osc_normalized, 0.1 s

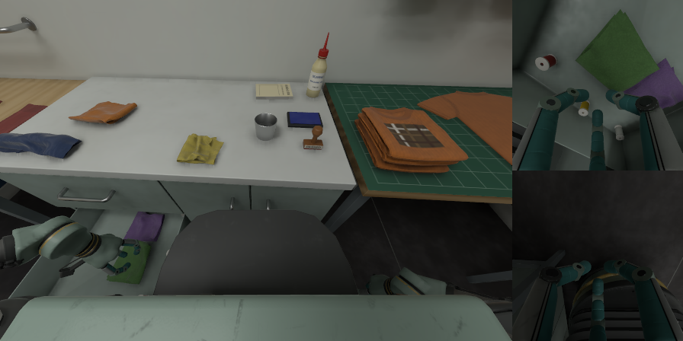R 132 -419 -21, 0 0 -100, -87 50 0, 24, tips 0 -20 147, 18 10 146, -17 10 147. L 228 439 116, 2 -10 -99, 34 93 -9, 30, tips 0 23 147, 20 -12 147, -20 -12 146. Base. Head 0 52. Camera 97 0 762, 62 0 -79, 0 -100 0

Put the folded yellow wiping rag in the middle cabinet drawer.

[0.000, 0.000, 0.000, 0.000, 0.000, 0.000, 0.66, 0.000, 0.000, 0.000, 0.000, 0.000, 0.000, 0.000, 0.000, 0.000, 0.003, 0.020, 0.060, -0.017, -0.020, -0.088, 0.57, 0.000, 0.000, 0.000, 0.000, 0.000, 0.000, 0.000, 0.000, 0.000, 0.000, 0.000, 0.000, 0.000, 0.000]
